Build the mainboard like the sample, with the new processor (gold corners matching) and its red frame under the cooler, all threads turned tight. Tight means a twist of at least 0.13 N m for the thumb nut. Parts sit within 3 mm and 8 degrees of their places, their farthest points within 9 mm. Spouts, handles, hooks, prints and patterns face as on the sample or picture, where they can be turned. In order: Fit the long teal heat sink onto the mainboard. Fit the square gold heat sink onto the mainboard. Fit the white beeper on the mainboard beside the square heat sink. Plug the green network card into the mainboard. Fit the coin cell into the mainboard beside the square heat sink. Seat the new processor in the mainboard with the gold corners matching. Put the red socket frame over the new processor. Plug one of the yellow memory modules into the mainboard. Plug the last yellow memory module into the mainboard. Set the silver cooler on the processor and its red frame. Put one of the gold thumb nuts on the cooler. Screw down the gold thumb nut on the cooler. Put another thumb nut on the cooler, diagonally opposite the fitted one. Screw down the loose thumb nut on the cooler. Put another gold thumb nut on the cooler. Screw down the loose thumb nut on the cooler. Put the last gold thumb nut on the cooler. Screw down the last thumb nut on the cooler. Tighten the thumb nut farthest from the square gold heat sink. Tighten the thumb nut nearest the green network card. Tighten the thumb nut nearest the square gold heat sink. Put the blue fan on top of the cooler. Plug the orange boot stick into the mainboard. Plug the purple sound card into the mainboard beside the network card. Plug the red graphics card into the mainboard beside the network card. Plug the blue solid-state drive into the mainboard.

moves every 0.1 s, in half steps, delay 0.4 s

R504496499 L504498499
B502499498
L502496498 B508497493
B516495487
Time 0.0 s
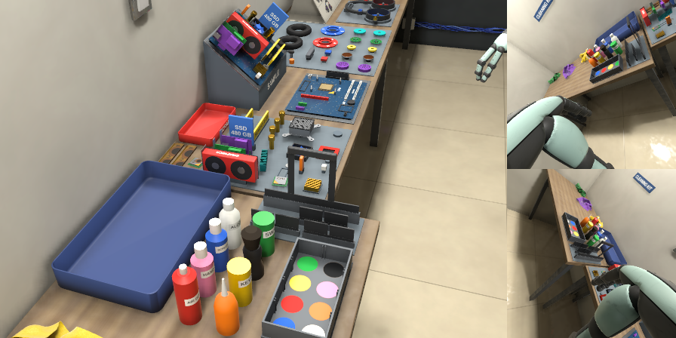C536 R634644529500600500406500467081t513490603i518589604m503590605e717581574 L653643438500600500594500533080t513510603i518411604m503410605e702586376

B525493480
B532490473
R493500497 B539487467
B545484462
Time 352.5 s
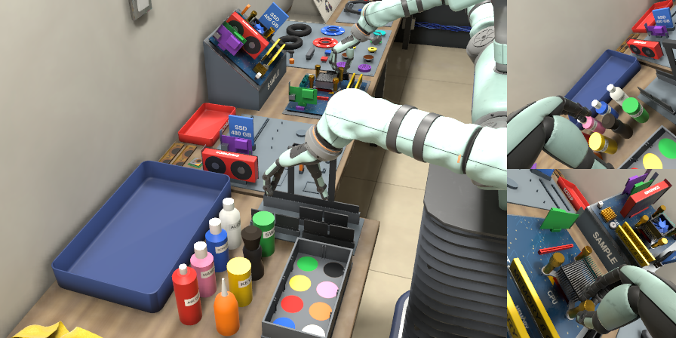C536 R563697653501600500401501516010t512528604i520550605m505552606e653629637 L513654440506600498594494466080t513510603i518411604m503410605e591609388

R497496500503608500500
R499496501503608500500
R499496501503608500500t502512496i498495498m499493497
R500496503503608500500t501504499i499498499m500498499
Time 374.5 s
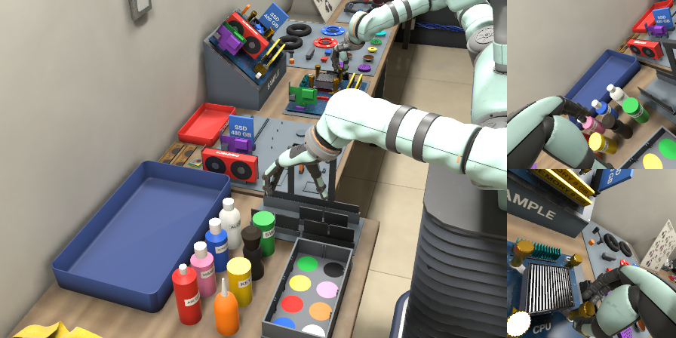C536 R562697653501600500454500589025t512521604i520557605m505558606e643631638 L512654440506600498594494466080t513510603i518411604m503410605e591609388

R500492500518468495500
R500494497525492490500
R500496494529500488500
R498498493531500490500
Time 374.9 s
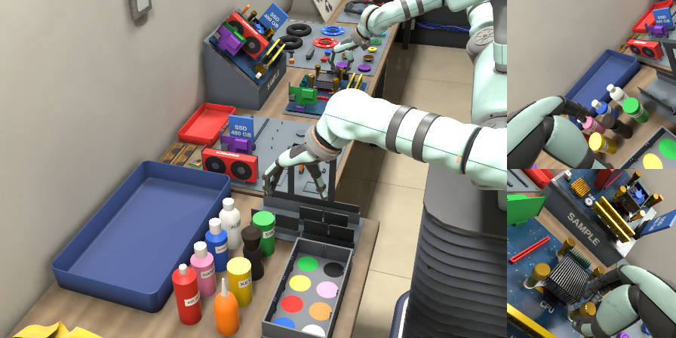C536 R563697653501600502409500541025t513521604i520557605m505558606e653628637 L512654440506600498594494466080t513510603i518411604m503410605e591609388

R500498494531500490500
R501500496531500490500
R500500497531500490500e470506503
R501500496531500490500
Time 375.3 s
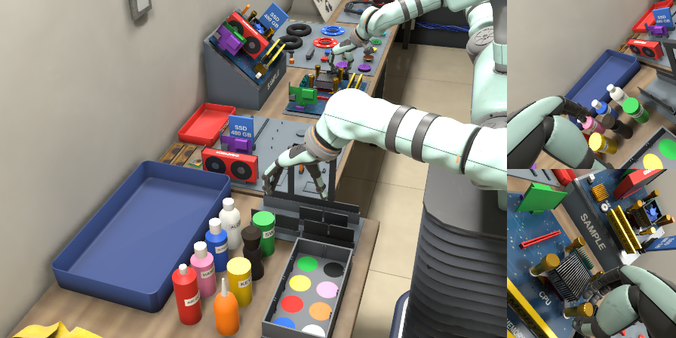C536 R562697653508597521406500534025t513521604i520557605m505558606e652629637 L512654440506600498594494466080t513510603i518411604m503410605e591609388

R501498496531500490500
R501500496524500491500
hold
hold
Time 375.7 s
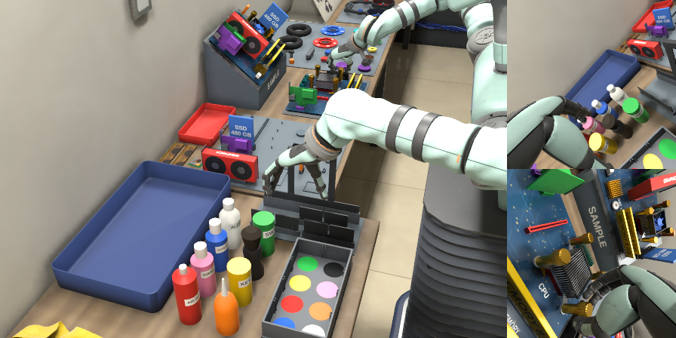C536 R562697653515589543406500534025t513521604i520557605m505558606e647630638 L512654440506600498594494466080t513510603i518411604m503410605e591609388

R503498500
Rt500504500i500496500m500494499
hold
Rt500504500i500496500m500494500
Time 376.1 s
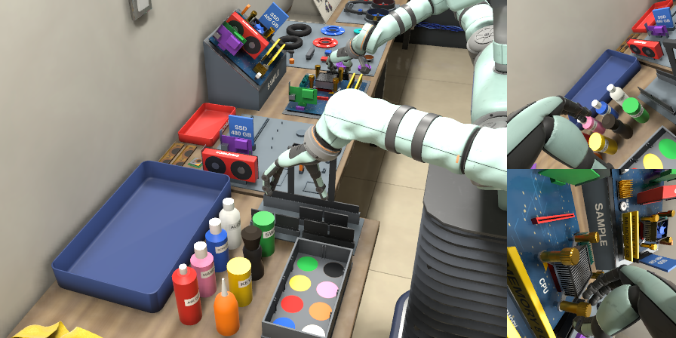C536 R562697653519582555406500533025t513521604i520557605m505558606e643632638 L512654440506600498594494466080t513510603i518411604m503410605e591609388

Rt500504500i500496500m500495500
Rt500501500i500496500m500496500
Rt500498500i500496500m500499500
Ri500495500
Rt500504499i500499499m500498499
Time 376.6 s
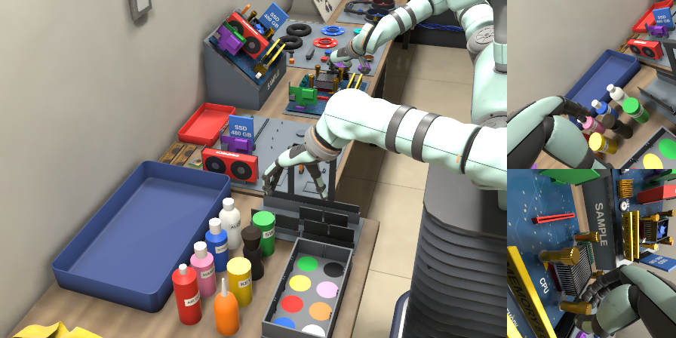C536 R562697653519582554406500533017t513524604i520553605m505552605e643632638 L512654440506600498594494466080t513510603i518411604m503410605e591609388

Rt501510498i499497499m500495498
Rt501511498
Ri499496499m499495498
Ri499495498m499494498
Rt500508498
hold
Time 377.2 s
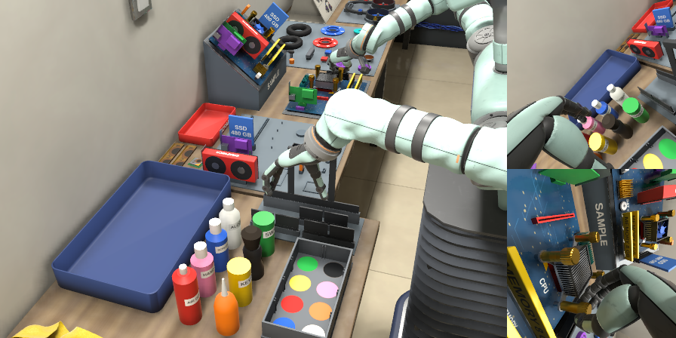C536 R562697653519582554406500533013t513525604i520550605m506551605e643632638 L512654440506600498594494466080t513510603i518411604m503410605e591609388

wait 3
R503496500
hold
hold
Rt501517494i499492497m500491495
R503496500500504500500t503528488i498487495m499486493
R501496501500516500500t503532484i497484493m499483491
R500496500500530500500t503532484i497483493
R499494501500536500500t504534482i497482492m500482490
R499494501500538500500t506537479i497480491m500479488
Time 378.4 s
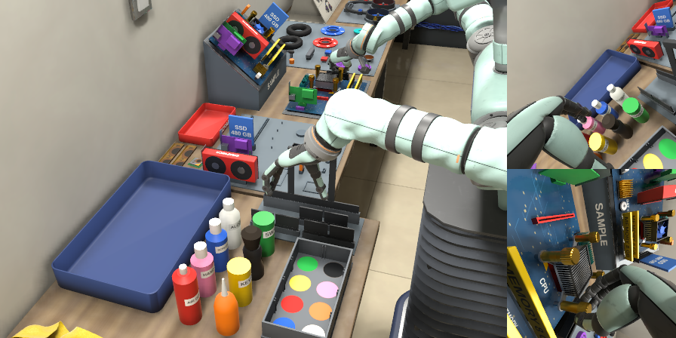C536 R562697653519582554406500533012t513526604i520550605m505550605e643632638 L512654440506600498594494466080t513510603i518411604m503410605e591609388

R499494501503538500500t507539476
R501494501503538500500t508541473i495481490m499478486
R501494501500538500500t509543471i496480490
R501494501500538500500
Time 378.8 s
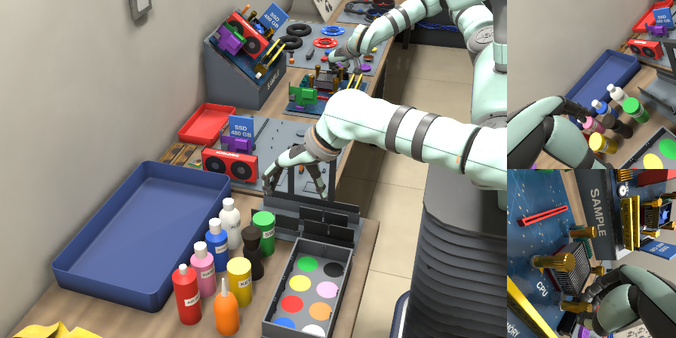C536 R562697653529582549414500551009t512527604i521548605m504549605e638634639 L512654440506600498594494466080t513510603i518411604m503410605e591609388

R501494501501538499500m498477485
R501494501501534499500
R501494501500522500500
hold
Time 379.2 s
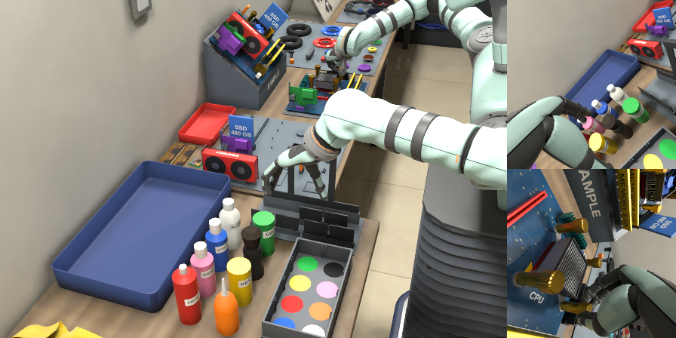C536 R562697653542582539432500573009t510527604i520548604m505549605e629636638 L512654440506600498594494466080t513510603i518411604m503410605e591609388

hold
hold
R505494497500484497500t509536480i497485493m499482490
R505494497500468497500t503513496i499495498m500493497
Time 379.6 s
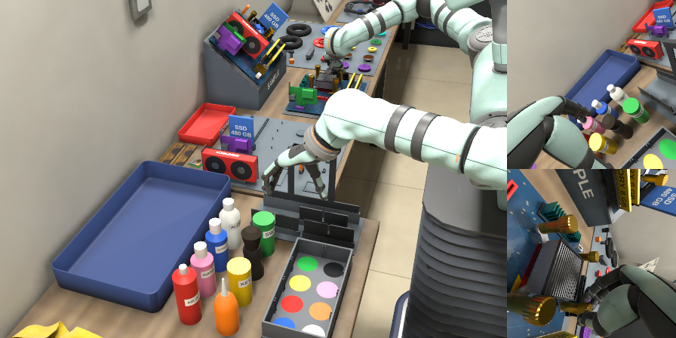C536 R562697653550582529450500587009t509527604i520547604m505549605e622638636 L512654441506600498594494466080t513510603i518411604m503410605e591609388

R505494497500464500500t499499500i500501500m501500500
R505494497500462500500t499499500m501501500
R505496497500462500500t498498500i499501500m500502500
R505498497500462500500t498498499i499501499m500502499
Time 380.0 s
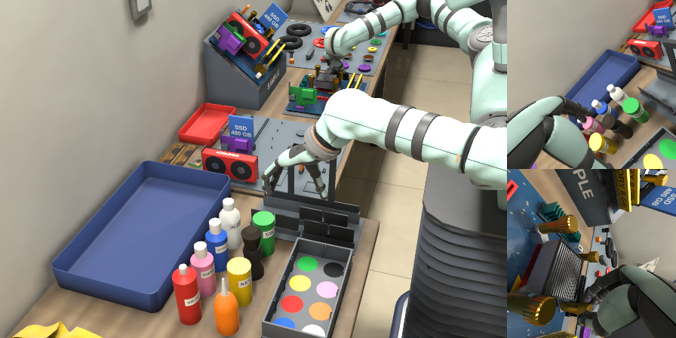C536 R562697653549582531447500585009t510527604i520548604m505549605e623638637 L512654441506600498594494466080t513510603i518411604m503410605e591609388

R504498496500460500500t500495499i499504499m500505499
R505498497500462500500t501495500i500508500m500507500
R505496497499462499500t502497500i500509500m500505500
R503496497500464500500t502499501i500504501
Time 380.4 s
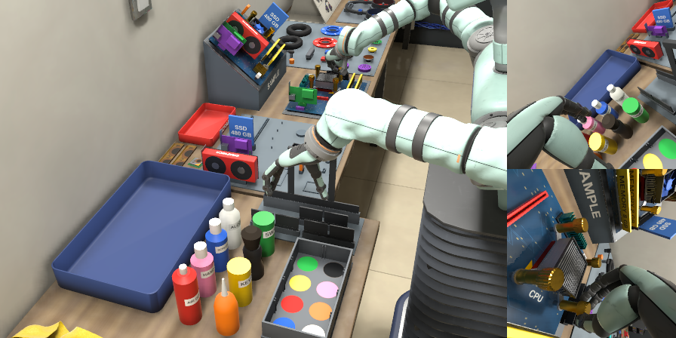C536 R562697653538582543426500567014t510524604i521551605m506552606e632636638 L512654440506600498594494466080t513510603i518411604m503410605e591609388

R503498497499478501500i500500501
hold
Rt501501500
Rt501504500i500497500m500497500
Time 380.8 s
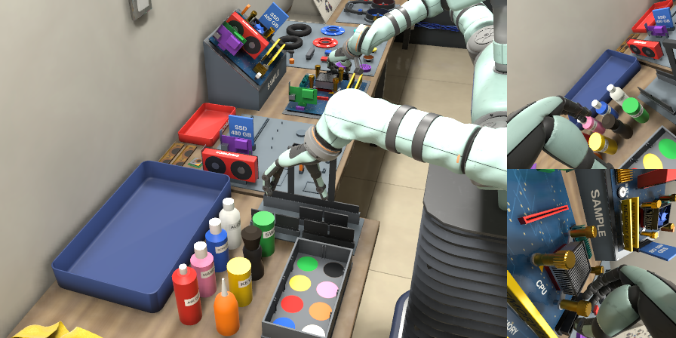C536 R563697653525581552410500543026t511520604i520558605m506558605e641634639 L512654440506600498594494466080t513510603i518411604m503410605e591609388

Rt501506500i500494500m500495500
R503496500i500494500
Rt500505500i500494500m500495500
Rt500503500i500494500m500495500
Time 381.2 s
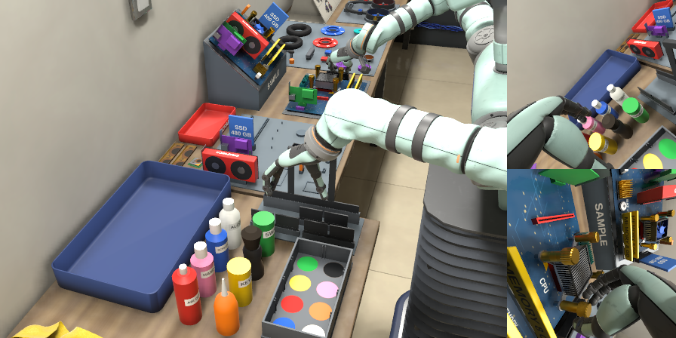C536 R562697653519582554406500534026t512520605i520558606m506558605e643633639 L512654440506600498594494466080t513510603i518411604m503410605e591609388

Rt500499500i500497500m500495500
Rt501510497i499494498m500496498
Rt503529488i497486494m499489494
Rt506542474i496479489m498482488
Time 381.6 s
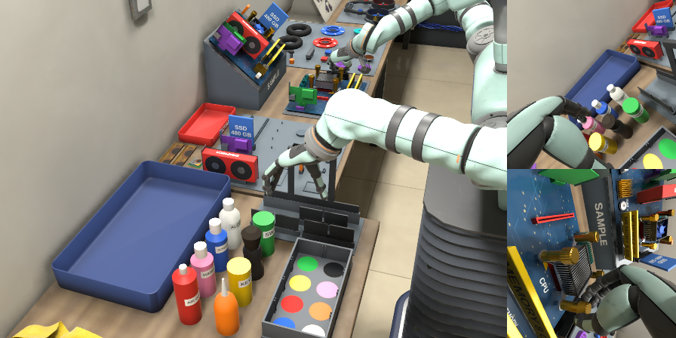C536 R563697653519582554406500534015t513525605i520552606m506553605e644633639 L512654440506600498594494466080t513510603i518411604m503410605e591609388

Rt507544470i496477487m498480487
R501496501500502500500t507543470i496475487m498478487
R500496500500516500500t506543471
R499496501501530499500
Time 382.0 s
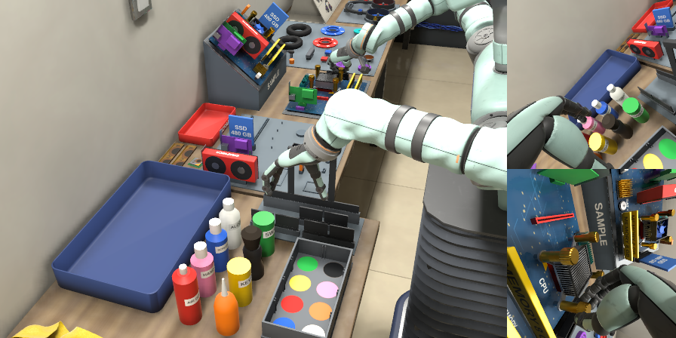C536 R562697653519582554406500534012t513526605i520550606m506551605e644633639 L512654440506600498594494466080t513510603i518411604m503410605e591609388

R497496503501536499500e455510500
R497496503501538501500
R500496503501538501500
R502494504501538499500t510544470i496478489
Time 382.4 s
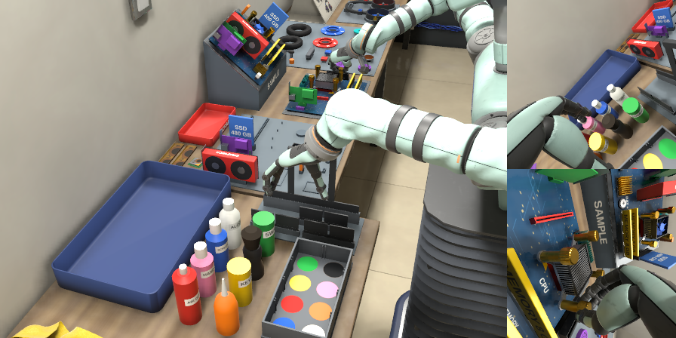C536 R563697653522582553408500539010t513528604i520550605m505551605e642633639 L512654440506600498594494466080t513510603i518411604m503410605e591609388

R502494504501538499500
R502494504500538500500
R502494504500540500500
R502494504501536499500
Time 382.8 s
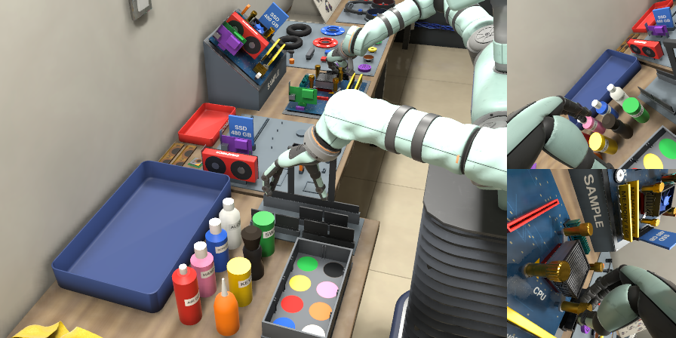C536 R562697653535582545422500562009t510527604i519548605m505550605e633636638 L512655440506600498594494466080t513510603i518411604m503410605e591609388

R503494503501522499500
Rt512544469
hold
hold
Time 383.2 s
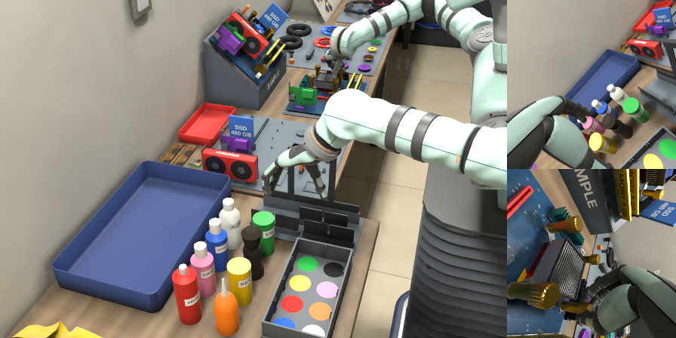C536 R562697653547582533443500582009t509527604i521547605m505550605e625638637 L512654440506600498594494466080t513510603i518411604m503410605e591609388

R503496500500500500500
hold
hold
Rt513544469
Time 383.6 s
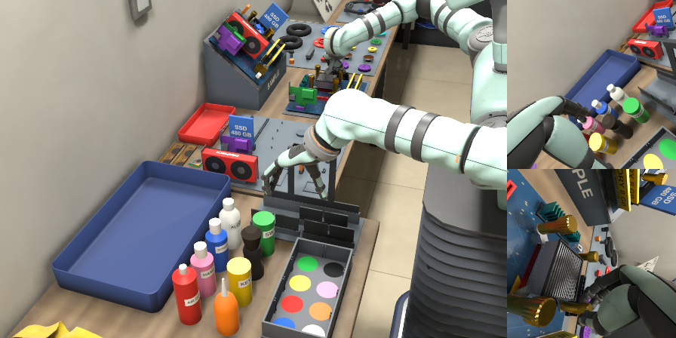C536 R562697653549582529450499587009t509527604i521547605m505550605e622638636 L512654440506600498594494466080t513510603i518411604m503410605e591609388

R503496500500500500500
hold
Rt514545468
hold
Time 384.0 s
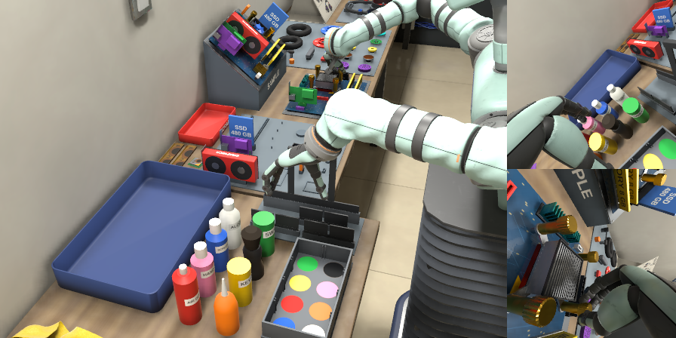C536 R562697653549582529450499587009t509527604i521547605m505550605e622638636 L512654440506600498594494466080t513510603i518411604m503410605e591609388

R503496500500500500500
hold
R503498500
hold
Rt511540476i496483492m499482490
R504496501500502497500t504516495i498493498m500492497
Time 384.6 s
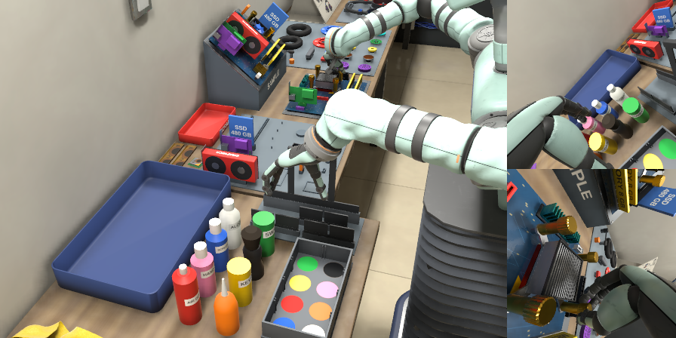C536 R562697653548582530449498586009t511527604i520547605m505550605e623638637 L512654440506600498594494466080t513510603i518411604m503410605e591609388

R504494501498504496500t500499500i501500500m501500500
Rt500499500i501501500m500501500
Rt500499499i500502499m500501499
R506496500500502500500t500499499i499502499m499502499
Rt500495500i500505500m500504500
